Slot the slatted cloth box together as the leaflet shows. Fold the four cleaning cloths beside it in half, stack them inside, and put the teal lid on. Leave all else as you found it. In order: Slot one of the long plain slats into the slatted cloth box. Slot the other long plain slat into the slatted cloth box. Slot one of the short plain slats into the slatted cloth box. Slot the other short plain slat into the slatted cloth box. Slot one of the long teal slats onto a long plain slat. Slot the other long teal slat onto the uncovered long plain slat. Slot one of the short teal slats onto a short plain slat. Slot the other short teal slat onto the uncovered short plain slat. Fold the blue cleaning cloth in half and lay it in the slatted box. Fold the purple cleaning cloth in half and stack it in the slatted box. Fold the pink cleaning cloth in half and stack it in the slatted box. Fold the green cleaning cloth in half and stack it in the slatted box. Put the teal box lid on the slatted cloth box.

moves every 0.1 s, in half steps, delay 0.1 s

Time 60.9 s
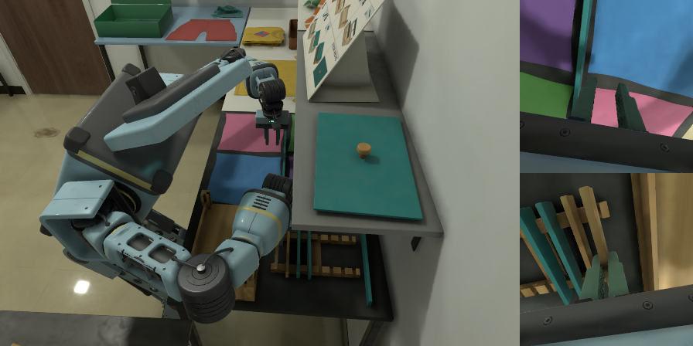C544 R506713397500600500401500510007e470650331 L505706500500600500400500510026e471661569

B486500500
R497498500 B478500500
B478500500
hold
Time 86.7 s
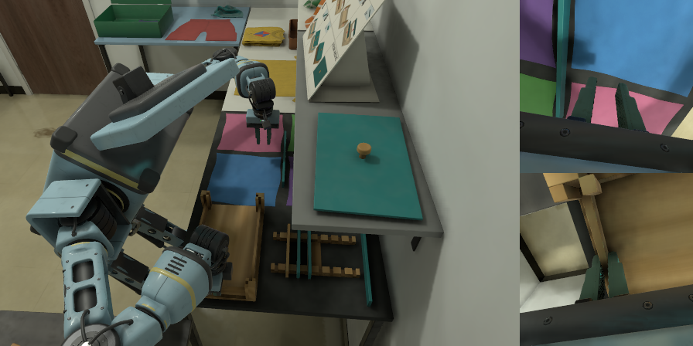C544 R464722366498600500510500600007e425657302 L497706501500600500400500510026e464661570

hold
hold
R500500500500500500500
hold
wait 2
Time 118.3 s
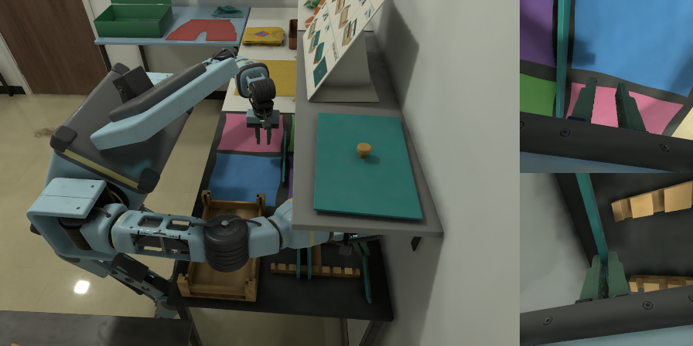C544 R567718390540591494409541512007e476660363 L497706501500600500400500510026e464661570

R458492506
R444494507
R435496507
R435496507
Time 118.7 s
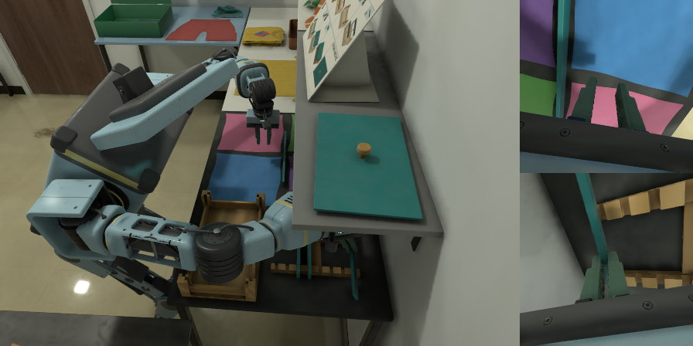C544 R557716391541591494410541512007e473655353 L497706501500600500400500510026e464661570

R440494508e483480464
R448490508e484478470
R454488507e486482477
R456486504e488486477
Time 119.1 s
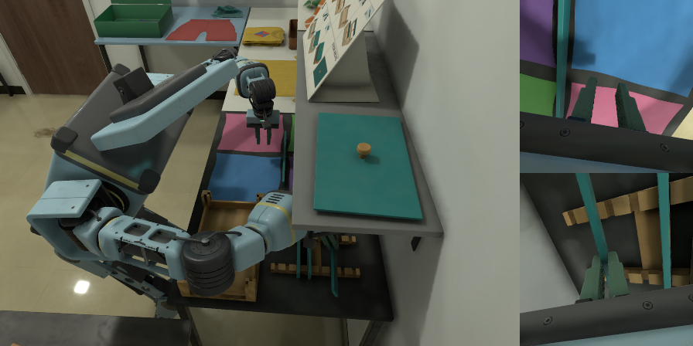C544 R544715393540591494409541512007e469651345 L497706502500600500400500510026e464661570

R455482506e487484481
R449490506e487486481
R444490507e484482478
R438492507
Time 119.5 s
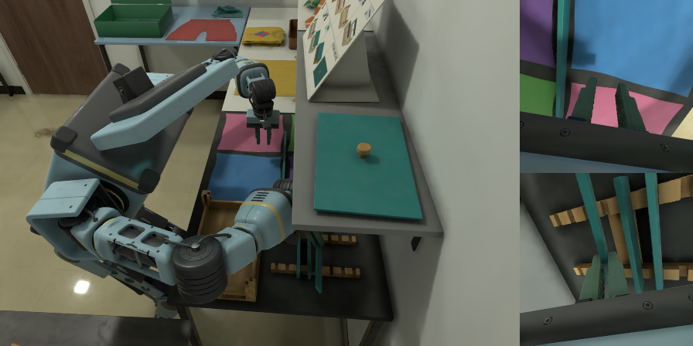C544 R534711395540591494409541512007e466647340 L497706502500600500400500510026e464661570

R435496507
R434496509
R441486507500498503500
R447480506500498506500
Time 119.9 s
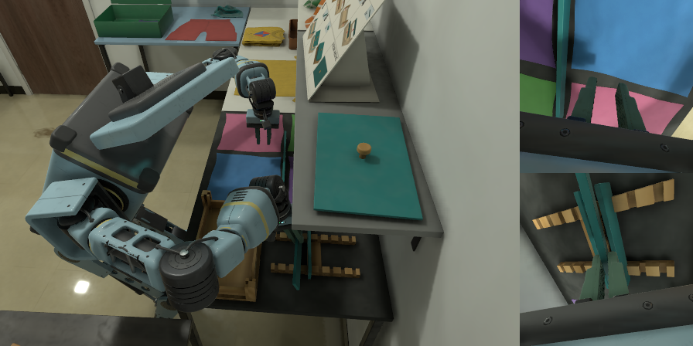C544 R519710397540591495409540512007e462645334 L497706501500600500400500510026e463661570

R449476506501498508500e487476491
R449474506502498510500
R451472505502498510500
R451476505499498510500
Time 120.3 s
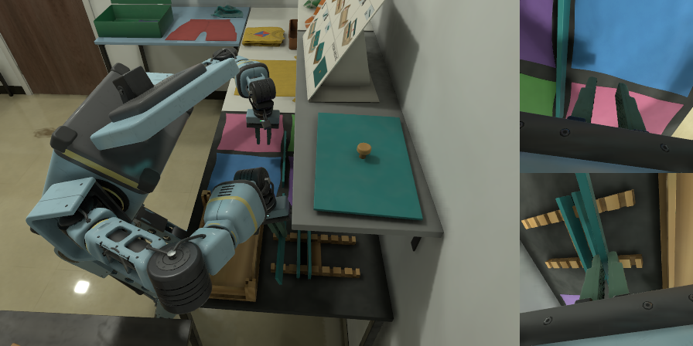C544 R508704398535594497407535511007e459641332 L497706502500600500400500510026e464661570

R447486506498498514500
R445494508498500517500
R448498508498500517500
R455498506498498514500e499490504
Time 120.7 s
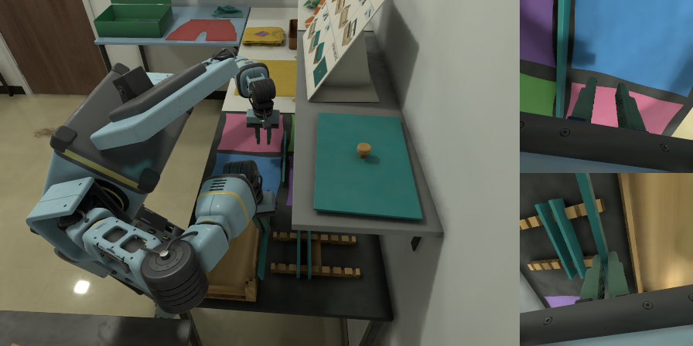C544 R496702400525597496404525510007e458638331 L497706502500600500400500510026e464661570

R465498504498498511500
R476498503498500509500
R487500502500500506500
R497500500
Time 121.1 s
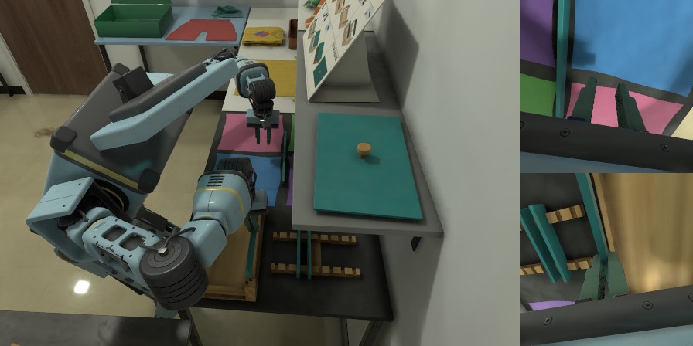C544 R489701401517598495402517509007e458637331 L497706502500600500400500510026e464661570

hold
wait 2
R501502498
R503502497498500499500
R504502495
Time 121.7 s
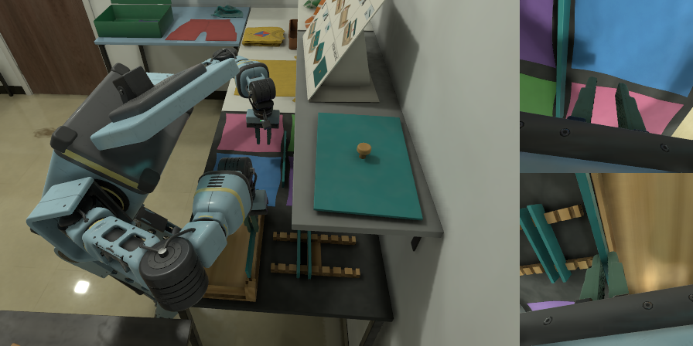C544 R489701401516599495402517509007e458637331 L497706501500600500400500510026e464661570

R504502498
R504504498
R504504495
hold
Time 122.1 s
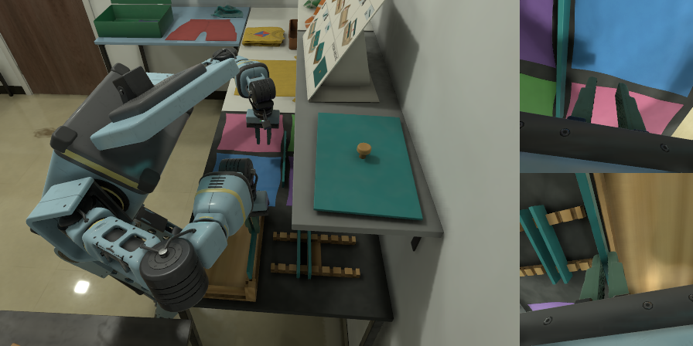C544 R490702400517598495402517509007e458637331 L497706501500600500400500510026e464661570

R501502498
R500504500
R500504500
R500504500
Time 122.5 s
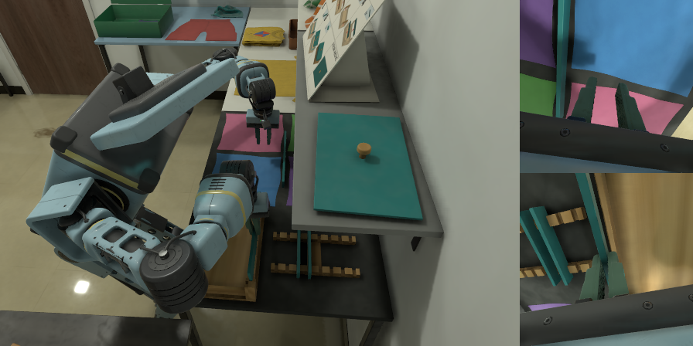C544 R491703399517598495402517509007e458638331 L497706501500600500400500510026e464661570

hold
R500502500
R499502502
hold
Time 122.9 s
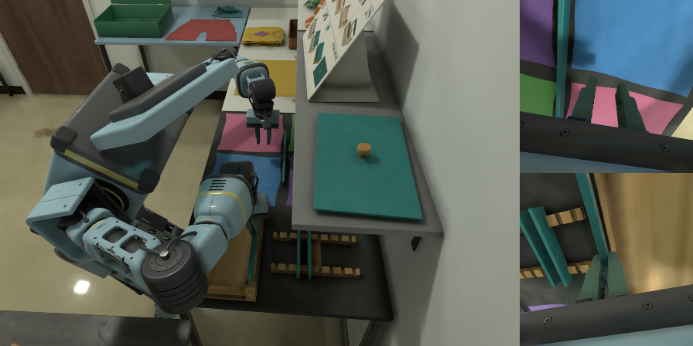C544 R491703399517598495402517509007e458638331 L497706501500600500400500510026e464661570

hold
R497500500
hold
R497500500
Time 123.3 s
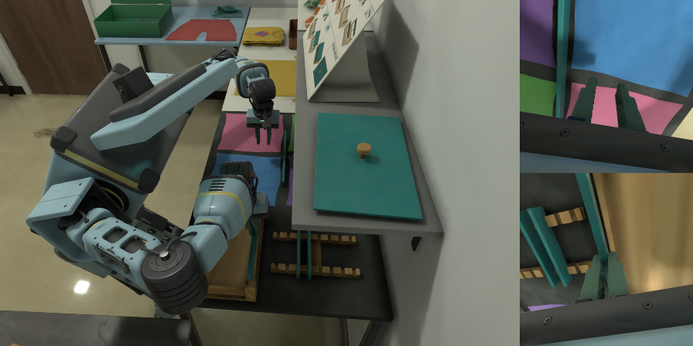C544 R490704400517598495402517509007e458638331 L497706501500600500400500510026e464661570

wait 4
R500500500500498500500
hold
hold
hold
R499500502
hold
R500500503
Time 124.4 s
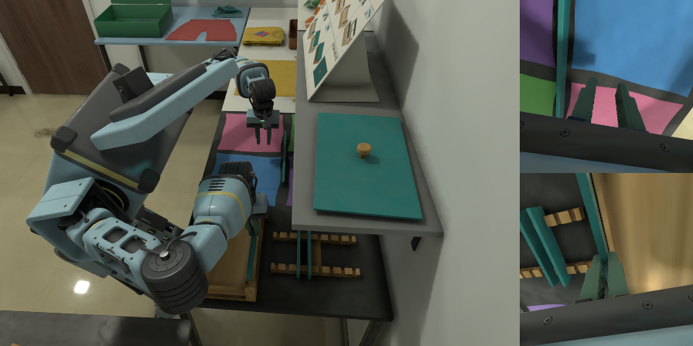C544 R490704400517598495402518509007e458638331 L497706501500600500400500510026e464661570

hold
R500500503
hold
hold
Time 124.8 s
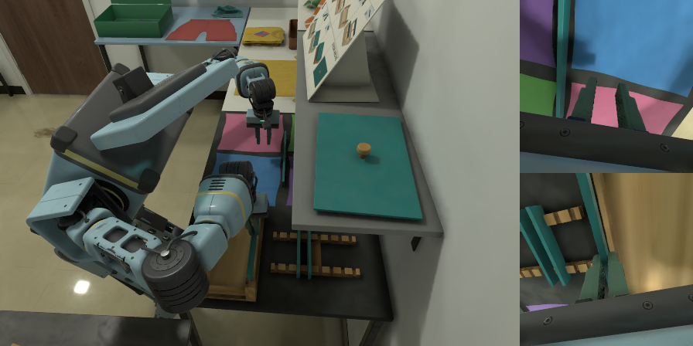C544 R490704400517598495402518509007e458639331 L497706501500600500400500510026e464661570

R500500503
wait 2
R499500502
R500500503
hold
